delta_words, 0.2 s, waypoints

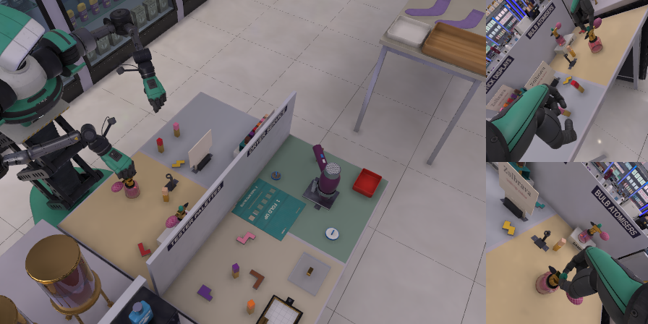R -393 1273 959, -1 100 0, 91 1 -40, 3, tips 17 35 124, 16 60 125, 7 45 63, -10 43 56, -22 42 51. L -336 1263 1305, 0 100 0, -46 0 89, 13, tips 17 -27 106, 17 -67 107, 7 -44 74, -10 -40 66, -21 -39 60. Base. Camera 1397, 3 78 63, 100 -3 0

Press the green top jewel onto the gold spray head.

R down 1 cw 1 open 1t500499500i500501500m500500501r500500500l501499501 L right 0 open 1t500501501i500500500m500500500r500501499l501500499 B501500500
